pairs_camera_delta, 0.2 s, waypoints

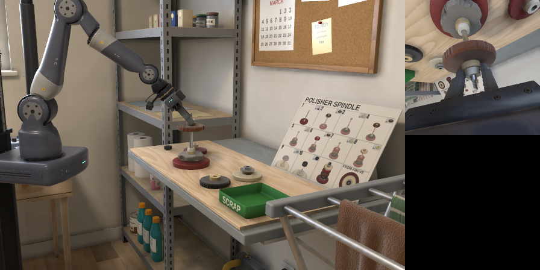R -44 -53 1506, 65 73 20, -7 -21 98, 32. Base. Camera 1277, 0 -98 -21

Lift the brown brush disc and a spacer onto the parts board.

position x=+1 y=-40 z=-8 rotation rx=+0.1 ry=+0.0 rz=-0.1 grip=-8 | base forward=+0 left=+0 turn_left=+0.0
